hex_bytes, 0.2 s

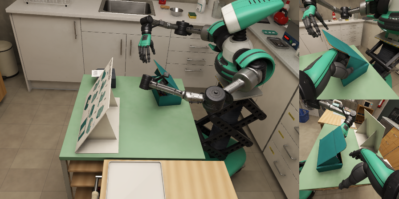R 72 704 1377, 34 93 -12, -34 0 -94, 96, tips 15 -12 123, 21 104 125, 4 106 125, -13 107 122, -28 102 103. L 167 781 1133, 60 79 13, 1 16 -99, 0, tips 17 -40 123, 21 -55 124, 4 -49 124, -13 -48 121, -28 -51 109. Base. Camera 1683, 5 60 80, 100 -9 0

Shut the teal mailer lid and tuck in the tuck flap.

84D84A7A36F26829DB000800800800800800800800800800800800800800800800800800800800800800FFF800800800800800800800800800800800800800800800800800800
